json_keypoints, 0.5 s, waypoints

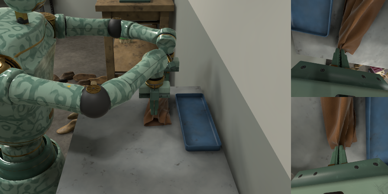R 588 -77 59, 1 0 -100, 100 2 1, 2. L 637 131 58, 0 0 -100, -100 -2 0, 3. Base. Camera 568 -981 704, -1 84 -54, 100 2 0
{"right": {"points": [587.0, -76.9, 179.3, 577.0, -76.9, 59.2, 599.2, -76.5, 59.4]}, "left": {"points": [637.0, 131.1, 177.9, 625.7, 130.8, 57.9, 649.1, 131.2, 58.0]}, "base": [0.0, 0.0, 0.000]}

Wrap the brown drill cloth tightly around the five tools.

{"right": {"points": [578.3, -75.0, 175.8, 568.7, -75.1, 55.7, 588.7, -74.7, 55.8]}, "left": {"points": [637.0, 131.2, 178.3, 626.0, 131.0, 58.2, 648.9, 131.3, 58.3]}, "base": [0.1, 0.1, 0.000]}
